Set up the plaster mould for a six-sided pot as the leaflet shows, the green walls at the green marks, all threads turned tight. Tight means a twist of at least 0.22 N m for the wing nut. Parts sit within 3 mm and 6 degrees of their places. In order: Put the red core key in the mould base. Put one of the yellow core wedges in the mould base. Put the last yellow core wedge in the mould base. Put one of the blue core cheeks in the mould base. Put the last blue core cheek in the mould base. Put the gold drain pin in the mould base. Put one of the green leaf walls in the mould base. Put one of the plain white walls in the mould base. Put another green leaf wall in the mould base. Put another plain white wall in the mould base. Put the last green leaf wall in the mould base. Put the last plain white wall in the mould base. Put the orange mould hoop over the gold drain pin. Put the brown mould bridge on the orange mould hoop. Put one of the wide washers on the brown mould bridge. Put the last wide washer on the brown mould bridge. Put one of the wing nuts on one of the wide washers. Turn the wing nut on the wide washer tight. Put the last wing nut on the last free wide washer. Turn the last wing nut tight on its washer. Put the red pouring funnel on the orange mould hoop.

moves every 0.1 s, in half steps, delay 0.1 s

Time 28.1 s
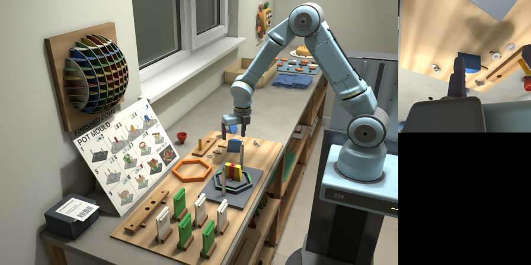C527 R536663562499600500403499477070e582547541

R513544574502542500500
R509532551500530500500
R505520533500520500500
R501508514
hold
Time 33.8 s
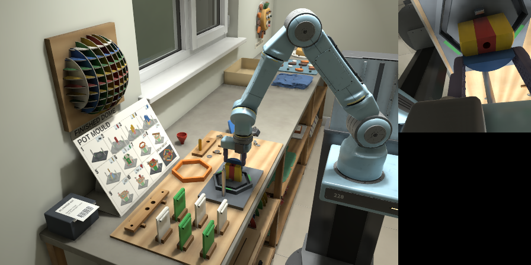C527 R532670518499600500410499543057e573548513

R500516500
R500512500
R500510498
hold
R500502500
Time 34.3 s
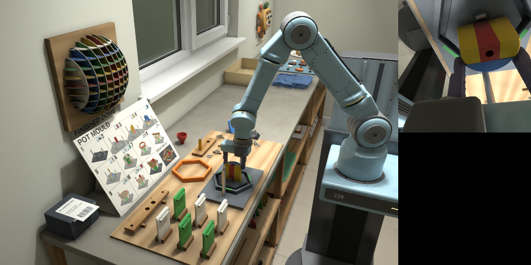C527 R532673518499600500410499543057e570550513

hold
R500502500500500500510
R502500500500500500509
R502498498
R502486498
R500472502500502500500
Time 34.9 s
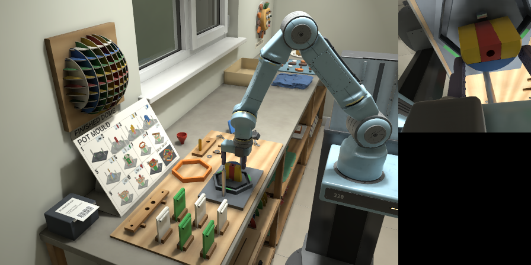C527 R532673518499600500410500543066e570550513

R499454510502504500500
R500438520502508498500
R500432542502518496500
R500434568505528494500
R497448592505540492500
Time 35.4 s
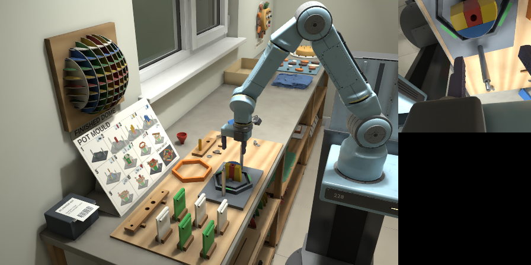C527 R532658525501600502414500552066e579543513

R498464608505546490504
R497482618505550488500
R497498616505550488500
R497514616505550488500
R497524616503550488500
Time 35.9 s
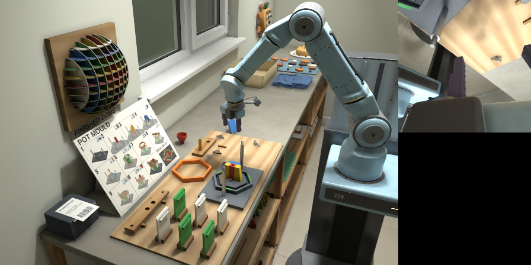C527 R531652555512599503445503584070e578545521

R497530614501550488500
R497532614501550488500
R497532614501550488500
R497532614499548488500
R497532614497550488500
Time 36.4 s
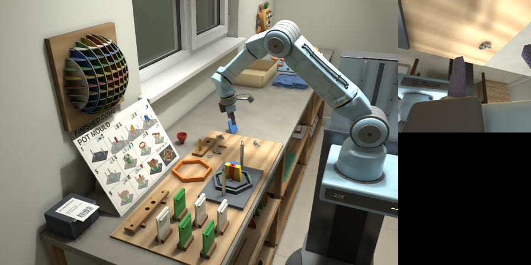C527 R530660586523597496490506599070e564561537

R497534614495550489500
R496530604495546491500
R497528596497542492500
R496524584497538494500
R495520570497532494500
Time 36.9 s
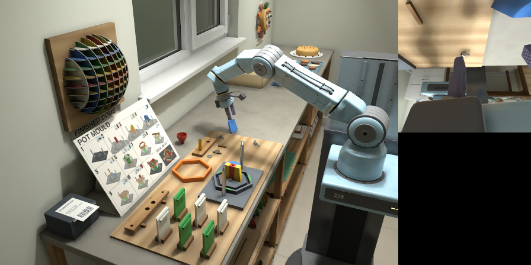C527 R529668614528594481534509594070e559586561

R496516560496526496500
R496514546496520498500e525574559
R499510534496514498500
R499504516498508500500
hold
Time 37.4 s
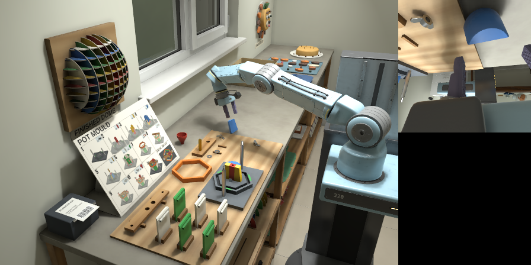C527 R529672627526592472553511584070e563608578

R500498500
hold
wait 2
R500506500
R498514500
R498526498500500498500
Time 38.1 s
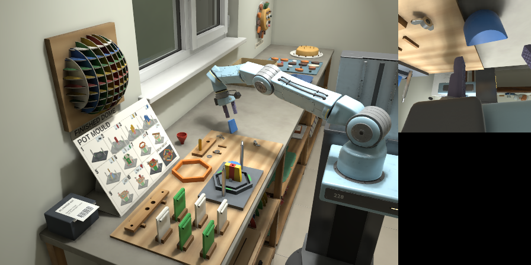C527 R529672628526592472553511584070e564609578

R498534498
R498536498
R500530500
R500520500
R500510502
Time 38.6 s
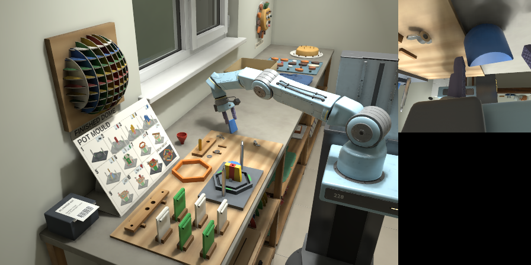C527 R528681627527592472553511584070e563614579

R500504502
hold
hold
R502500500500500500460
R502500500500500500460
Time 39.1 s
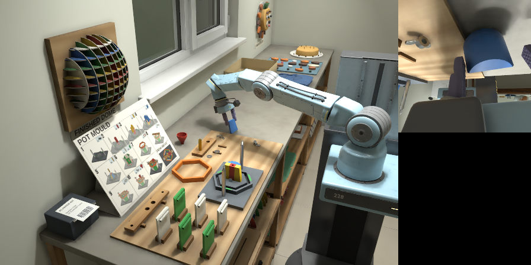C527 R528682627527592472553511584070e563616579

R500500500500500500460
R498500500500500500460
R498500500500500500490
R500500498500500500490
R500500498500500500490
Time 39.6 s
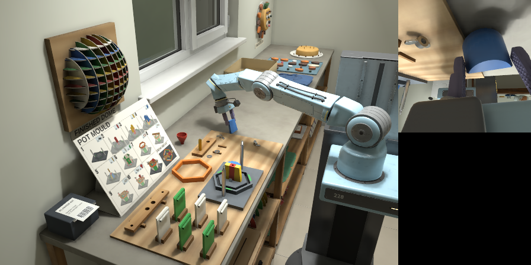C527 R528682628527592472553510584057e563616579

hold
hold
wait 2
R500488500
R500474496500498502500
R501456486502494502500
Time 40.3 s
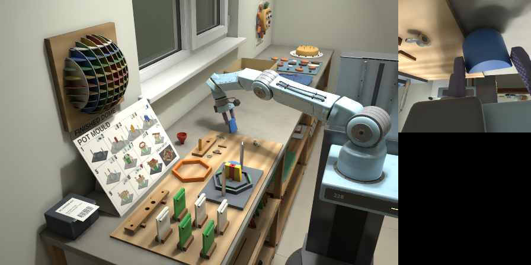C527 R528680627527592472553510584057e563615579

R499444470502488502500
R499444450504478502500
R500448434506472505500
R500454420505466507500
R501458408505462507500
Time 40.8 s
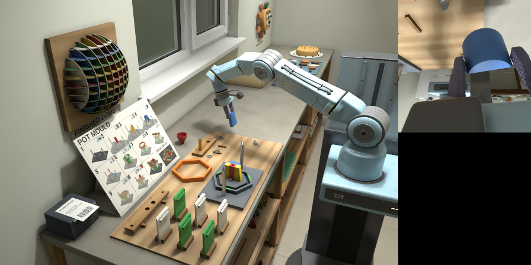C527 R528667615527594480536509593057e560592567

R500460398505458507500
R500460390505456509500
R499460385503454510500
R499458387501454510500
R499458387501454510500
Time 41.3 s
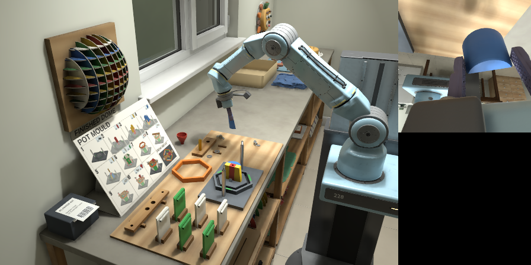C527 R528656586524597495496506600057e564564543

R499460385501452510500
R499460385501454510500
R497458385499454510500
R497462385497454510500
R499470385497454510500
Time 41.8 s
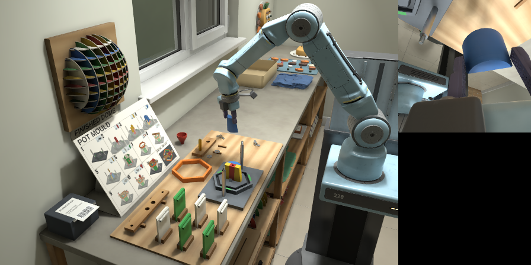C527 R528645555514599504452503588057e577546524

R497482383495454510500
R497496381495454510500
R497512383493454509500
R498526391493456509500
R499544407493464507500
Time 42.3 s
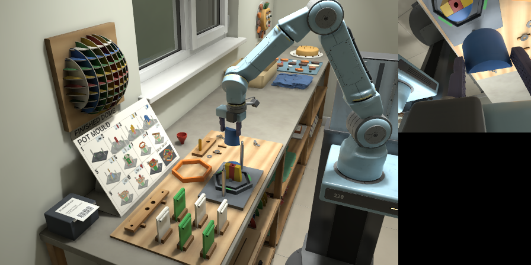C527 R528643523503600503419501559057e587538512

R498566432495474506500
R498580458498482504500
R500584482
R501574494
R500552498
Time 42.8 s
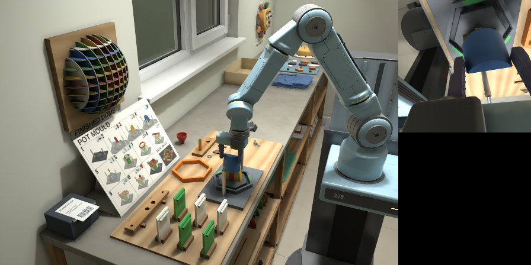C527 R528662509499600501410499543057e577544508

R500528500
R500510502
hold
R500500500
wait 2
R502502502
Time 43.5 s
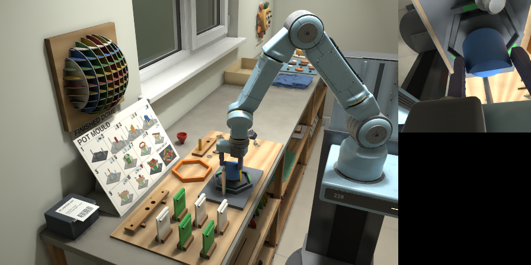C527 R528668509499600501410499543057e572548508

R502506504502500498500
R502510504
R500512500
R500516500502500500500
R500518500
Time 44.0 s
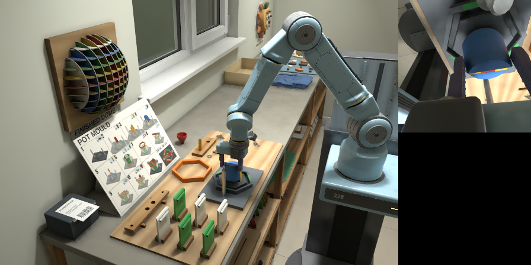C527 R528670510500600502410499543057e571549508

R500516500
R500510502
hold
hold
R502500500500500500510
R504498498
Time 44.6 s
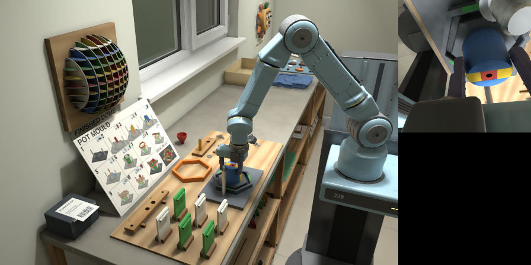C527 R528673510500600503410499543057e568551507

R504488498
R502472500
R499456508498502498500
R492446519498504498500
R480454542500508500500
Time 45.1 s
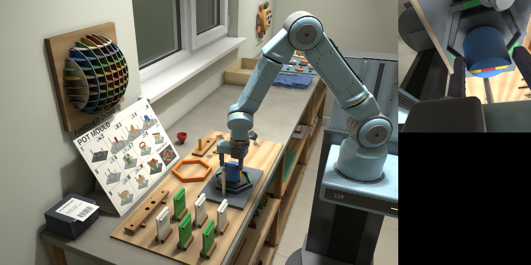C527 R528668510500600503410499544063e572548508

R470470563500514500500
R458492586498520500500
R450512600498522500500
R448522606500522500500
R448522606500524502460
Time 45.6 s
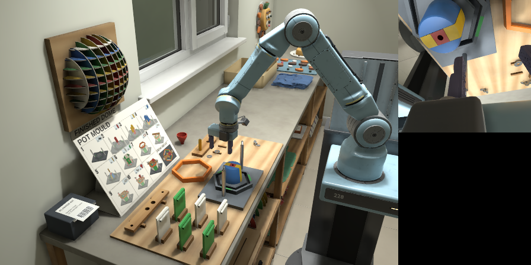C527 R519662529501600501417500556067e571549518

R448522610500524502460
R450522610500524502460
R448522610500524502467
R450522606498522502500
R455520594500520500500
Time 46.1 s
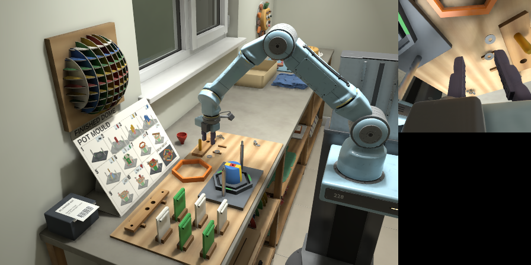C527 R504668559500600501432499573030e561563533

R462518579500518500500
R473512554500512502500
R483508535500508502500
R493502515
hold
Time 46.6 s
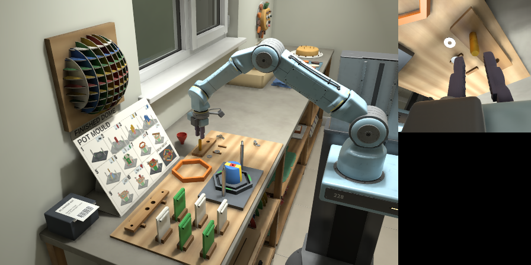C527 R495672577500600500443500582024e555576544

hold
hold
R500506498
R500512500
R500522500
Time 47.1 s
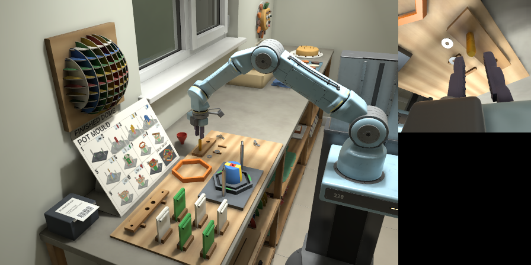C527 R495673578499600500443500582024e555577544

R500530500
R500532500
R498528502
R498520504
hold
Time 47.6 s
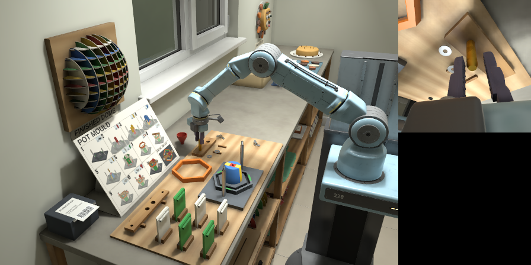C527 R495680578500600500443500582024e553581545

R500502502
R500500500502500500476
hold
R500500500500500500500
R500500500
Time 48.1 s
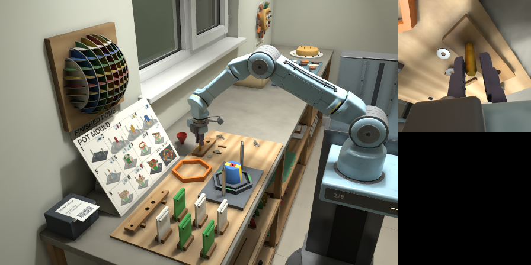C527 R495681578500600501443499582014e552582545

hold
hold
hold
hold
R500488500
